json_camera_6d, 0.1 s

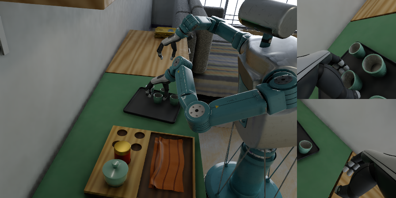R 102 -233 1360, -6 85 53, -99 -10 5, 39, tips 15 20 125, 21 74 125, 4 74 125. L 45 -13 1209, -6 85 52, 92 25 -30, 58, tips 15 -11 124, 21 -84 126, 4 -84 125. Base. Camera 659, 6 -85 -52
{"right": {"position": [0.102, -0.233, 1.360], "rotation": [-0.099, 0.520, -0.848, -0.993, -0.104, 0.052], "gripper": 0.039, "thumb": [0.015, 0.020, 0.125], "index": [0.021, 0.074, 0.125], "middle": [0.004, 0.074, 0.125]}, "left": {"position": [0.045, -0.013, 1.209], "rotation": [0.381, -0.463, 0.800, 0.923, 0.246, -0.296], "gripper": 0.058, "thumb": [0.015, -0.011, 0.124], "index": [0.021, -0.084, 0.126], "middle": [0.004, -0.084, 0.125]}, "base": [0.000, 0.000, 0.000]}

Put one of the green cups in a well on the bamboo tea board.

{"right": {"position": [0.102, -0.233, 1.360], "rotation": [-0.100, 0.519, -0.849, -0.993, -0.105, 0.053], "gripper": 0.039, "thumb": [0.015, 0.020, 0.125], "index": [0.021, 0.073, 0.125], "middle": [0.004, 0.074, 0.125]}, "left": {"position": [0.045, -0.013, 1.210], "rotation": [0.381, -0.463, 0.800, 0.923, 0.248, -0.296], "gripper": 0.058, "thumb": [0.015, -0.012, 0.124], "index": [0.021, -0.082, 0.126], "middle": [0.004, -0.082, 0.125]}, "base": [0.000, 0.000, 0.000]}
